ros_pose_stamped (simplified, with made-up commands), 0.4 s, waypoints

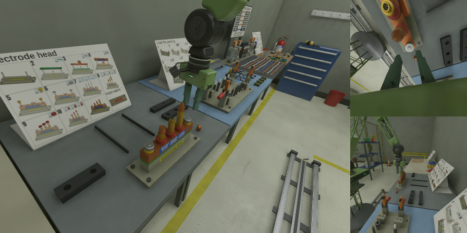R 718 27 162, 0 0 -100, 99 -13 0, 34. Base. Camera 460 468 446, 49 -68 -55, -76 -64 12
pose: {position: {x: 0.7175, y: 0.0266, z: 0.1620}, orientation: {x: -0.751, y: -0.660, z: -0.001, w: 0.002}}
gripper: {position: 0.0341}
base: {forward: 0.0000, left: 0.0000, turn_left: 0.000}

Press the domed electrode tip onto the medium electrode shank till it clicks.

pose: {position: {x: 0.7170, y: -0.0801, z: 0.0475}, orientation: {x: -0.857, y: -0.516, z: -0.002, w: -0.002}}
